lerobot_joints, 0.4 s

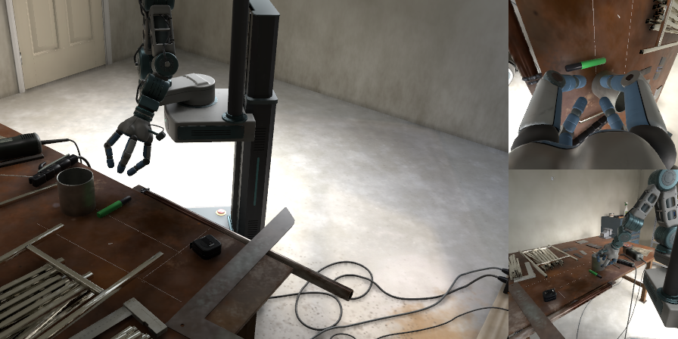R joints -27 -71 11 147 27 0 95, 320 404 117, 41 39 -82, 91 -13 39, 41, tips 0 -30 158, 30 0 158, 0 30 157, -30 0 157. Torso joints 536. Camera 235 1926 1002, -18 -84 -50, -98 17 7
{"j1.pos": -26.6, "j2.pos": -71.2, "j3.pos": 11.5, "j4.pos": 146.5, "j5.pos": 27.4, "j6.pos": 0.1, "j7.pos": 95.1, "grip.pos": 25, "thumb_x.pos": 0.0, "thumb_y.pos": -29.9, "thumb_z.pos": 158.0, "index_x.pos": 29.8, "index_y.pos": 0.0, "index_z.pos": 157.7, "middle_x.pos": 0.0, "middle_y.pos": 29.8, "middle_z.pos": 157.4, "ring_x.pos": -29.9, "ring_y.pos": 0.0, "ring_z.pos": 157.3, "t1.pos": 535.8}

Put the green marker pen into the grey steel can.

{"j1.pos": -18.5, "j2.pos": -97.6, "j3.pos": 21.7, "j4.pos": 146.1, "j5.pos": 39.2, "j6.pos": -2.9, "j7.pos": 113.0, "grip.pos": 27, "thumb_x.pos": 0.0, "thumb_y.pos": -30.7, "thumb_z.pos": 157.9, "index_x.pos": 31.8, "index_y.pos": 0.0, "index_z.pos": 157.7, "middle_x.pos": 0.0, "middle_y.pos": 31.8, "middle_z.pos": 157.4, "ring_x.pos": -30.9, "ring_y.pos": 0.0, "ring_z.pos": 157.3, "t1.pos": 536.8}
